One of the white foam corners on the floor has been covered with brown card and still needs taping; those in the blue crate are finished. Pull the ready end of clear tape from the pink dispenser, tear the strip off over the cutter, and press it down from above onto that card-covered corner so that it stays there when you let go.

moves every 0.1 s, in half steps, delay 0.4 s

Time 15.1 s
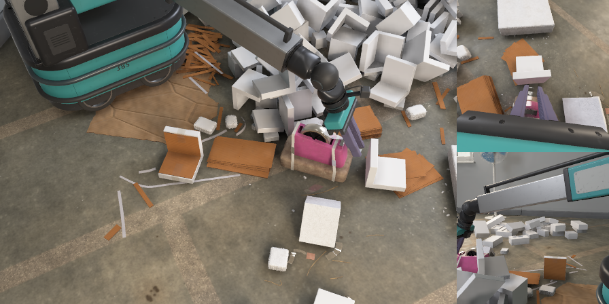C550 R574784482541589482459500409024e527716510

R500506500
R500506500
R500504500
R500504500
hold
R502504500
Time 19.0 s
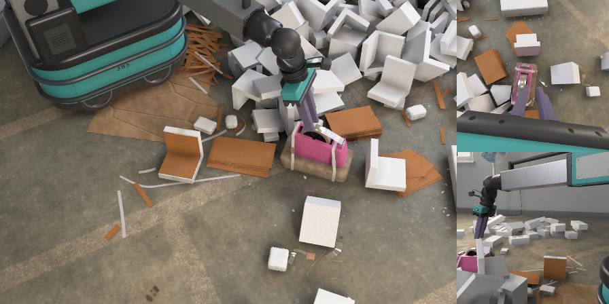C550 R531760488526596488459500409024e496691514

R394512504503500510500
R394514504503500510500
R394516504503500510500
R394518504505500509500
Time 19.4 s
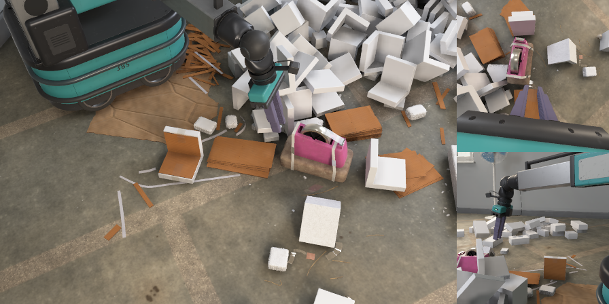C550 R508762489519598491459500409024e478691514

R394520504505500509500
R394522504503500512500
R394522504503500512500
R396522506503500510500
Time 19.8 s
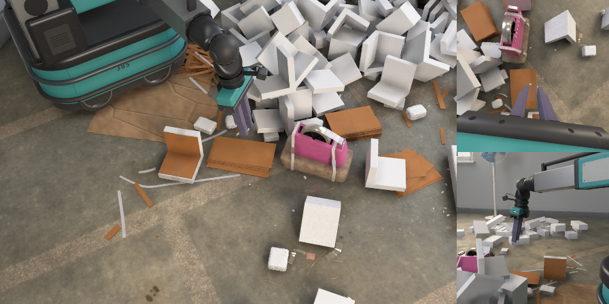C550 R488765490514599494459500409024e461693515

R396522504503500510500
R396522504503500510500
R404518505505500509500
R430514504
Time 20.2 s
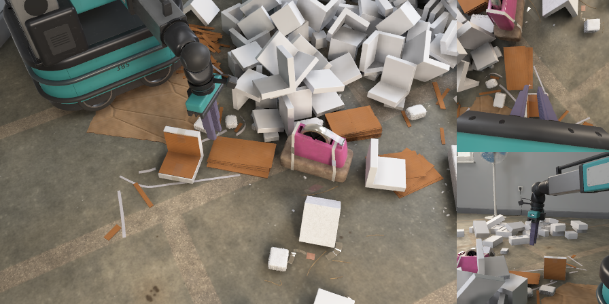C550 R465770491507600497459500409024e445696515

R456510501500500504500
R478504500500500504500
R492500501
R498500500
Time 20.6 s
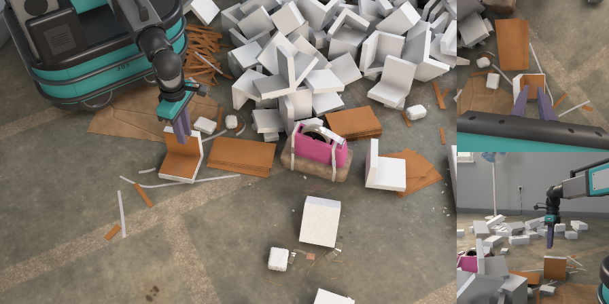C550 R444774493502600500459500409024e431699515

hold
hold
hold
R502516498
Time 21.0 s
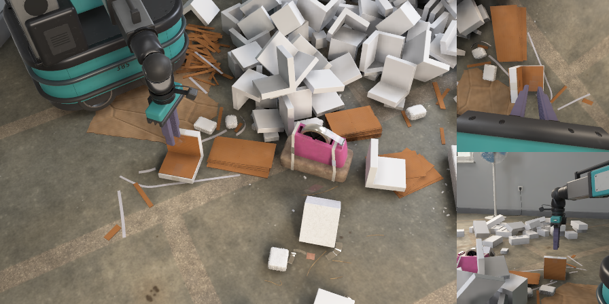C550 R440775493500600500459500409024e430700515

R504534498
R508558495
R509574493
R507576493
R505566493
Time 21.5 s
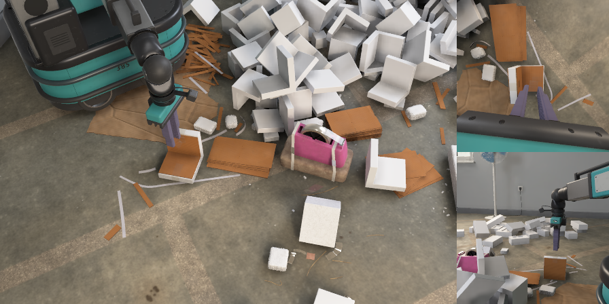C550 R440780492500600500459500409024e430703515

R506550495
R504536498
R500528500
R500522500500500500511
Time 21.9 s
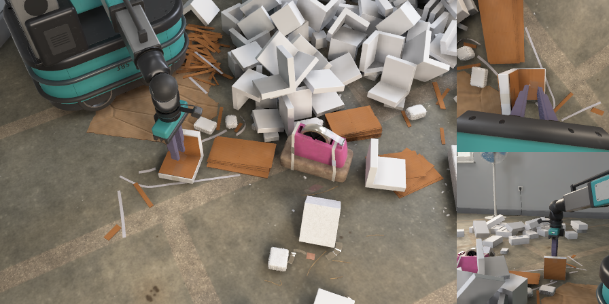C550 R442794491500600500459500409024e432716512

R500512500
R500504500
hold
hold
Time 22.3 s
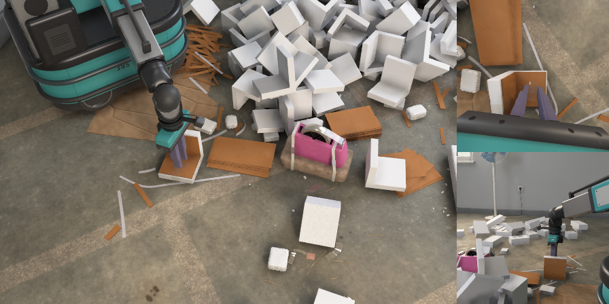C550 R442801491500600500459500409024e432722512

hold
hold
hold
R500500500500500500466
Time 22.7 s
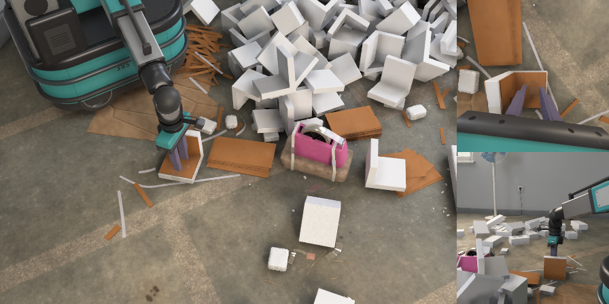C550 R442801491500600500459500409035e432723512

hold
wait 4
R500506500
R498520500
R496526500
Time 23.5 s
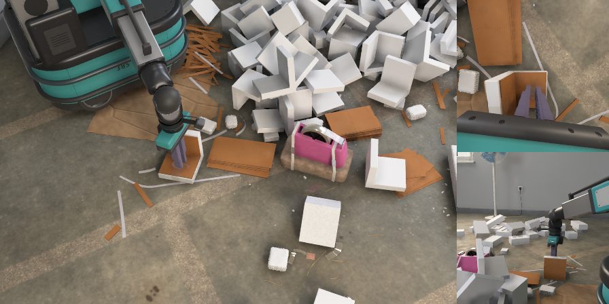C550 R442801491500600500459500409000e432723512

R498520500
R500512500
hold
hold
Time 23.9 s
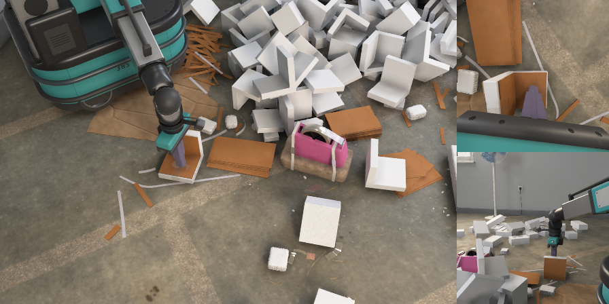C550 R442804491500600500459500409000e432725512

R500502500
R498494502
R485494508
R475498511
R481508508
R492514503
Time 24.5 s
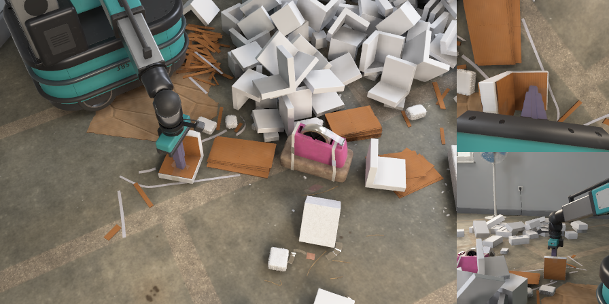C550 R442805491500600500459500409000e432725512

R498512500
hold
hold
R498500500
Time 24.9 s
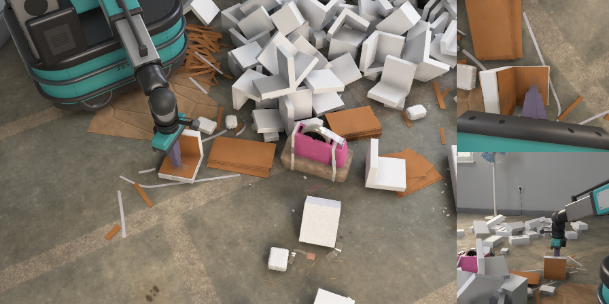C550 R438805493500600500459500409000e428725514

R498484500500500500540
R500452500500500500540
R500424500500500500540
R500410500500500500540
R500408500500500500540
R500410500500500500520
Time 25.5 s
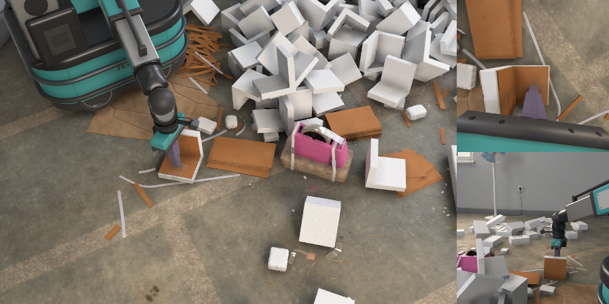C550 R438800493500600500459500409000e428722514

R500416500
R500438500
R500462500
R500484500
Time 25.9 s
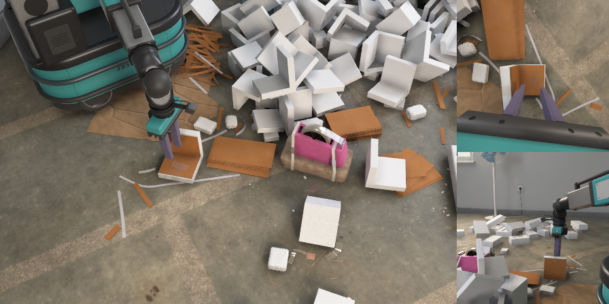C550 R438781493501600500459500409050e428705515

hold
hold
hold
hold
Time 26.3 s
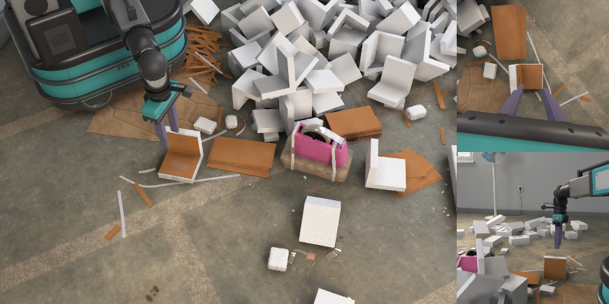C550 R438771493501600500459500409050e427697515

hold
hold
hold
hold
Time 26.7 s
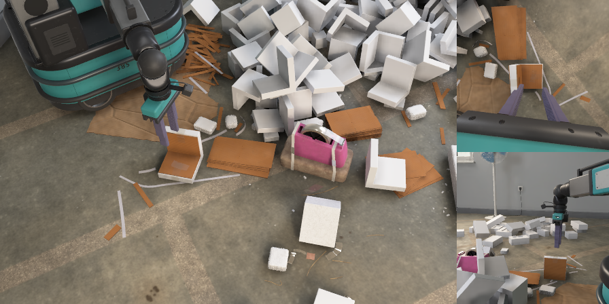C550 R438771493500600500459500409050e427697515

hold
hold
hold
hold
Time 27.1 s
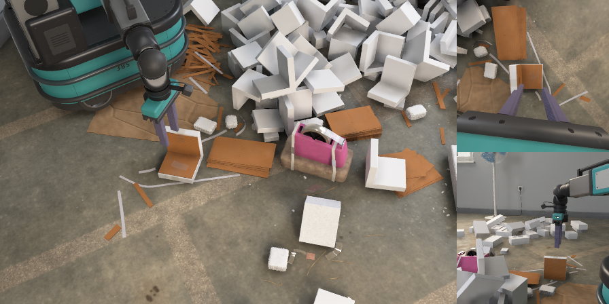C550 R438771493500600500459500409050e427697515

done
